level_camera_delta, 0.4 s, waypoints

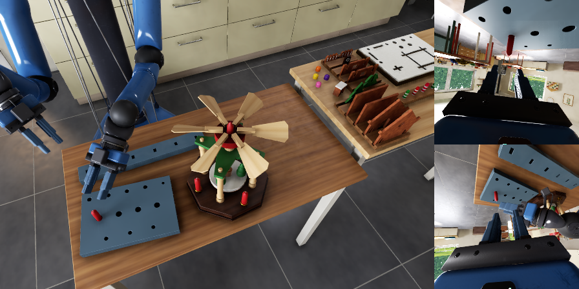R -429 576 446, 53 77 -36, 56 0 83, 28. L -327 672 359, -32 50 -80, 93 0 -37, 37. Base. Camera 1512, -1 79 61, 100 1 0

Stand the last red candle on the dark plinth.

L490558473 B500500500
